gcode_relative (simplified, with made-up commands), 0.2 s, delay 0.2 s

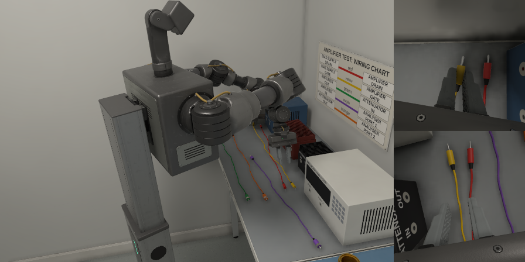R 517 -64 75, -11 -31 -95, -94 34 -1, 26. L 685 379 41, 21 43 -88, 83 -56 -7, 11. Base. Camera -291 -931 836, 38 81 -45, 88 -47 -11

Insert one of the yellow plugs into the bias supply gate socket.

T2 G91 G1 X-1.9 Y0.3 Z6.9 A4.1 B3.1 C-17.1 S0.0
